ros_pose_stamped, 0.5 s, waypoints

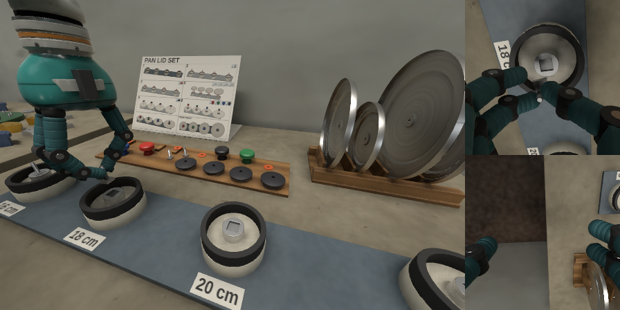R 308 -422 339, 0 1 -100, -1 100 1, 80, tips 0 -49 145, 12 48 147, -12 48 147. L 336 286 96, -8 0 -100, 97 -22 -8, 5, tips 0 7 142, 12 -21 147, -12 -9 143. Base. Head 18 29. Camera 194 28 235, 83 27 -48, 31 -95 0
right_pose: {position: {x: 0.3075, y: -0.4217, z: 0.3387}, orientation: {x: 0.005, y: -1.000, z: -0.004, w: 0.001}}
right_gripper: {position: 0.0798}
right_thumb: {thumb_x: 0.0000, thumb_y: -0.0492, thumb_z: 0.1454}
right_index: {index_x: 0.0115, index_y: 0.0477, index_z: 0.1468}
right_middle: {middle_x: -0.0115, middle_y: 0.0477, middle_z: 0.1468}
left_pose: {position: {x: 0.3363, y: 0.2859, z: 0.0963}, orientation: {x: -0.780, y: -0.625, z: 0.031, w: 0.024}}
left_gripper: {position: 0.0051}
left_thumb: {thumb_x: 0.0000, thumb_y: 0.0071, thumb_z: 0.1419}
left_index: {index_x: 0.0115, index_y: -0.0211, index_z: 0.1466}
left_middle: {middle_x: -0.0115, middle_y: -0.0090, middle_z: 0.1434}
base: {forward: 0.0000, left: 0.0000, turn_left: 0.000}
head: {pan: 0.316, tilt: 0.504}

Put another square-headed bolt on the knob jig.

right_pose: {position: {x: 0.3075, y: -0.4218, z: 0.3386}, orientation: {x: 0.005, y: -1.000, z: -0.005, w: 0.001}}
right_gripper: {position: 0.0803}
right_thumb: {thumb_x: 0.0000, thumb_y: -0.0493, thumb_z: 0.1454}
right_index: {index_x: 0.0115, index_y: 0.0484, index_z: 0.1468}
right_middle: {middle_x: -0.0115, middle_y: 0.0484, middle_z: 0.1468}
left_pose: {position: {x: 0.3382, y: 0.2871, z: 0.0911}, orientation: {x: -0.785, y: -0.618, z: 0.026, w: 0.023}}
left_gripper: {position: 0.0028}
left_thumb: {thumb_x: 0.0000, thumb_y: 0.0054, thumb_z: 0.1406}
left_index: {index_x: 0.0115, index_y: -0.0213, index_z: 0.1465}
left_middle: {middle_x: -0.0115, middle_y: -0.0062, middle_z: 0.1422}
base: {forward: 0.0000, left: 0.0001, turn_left: 0.000}
head: {pan: 0.314, tilt: 0.503}
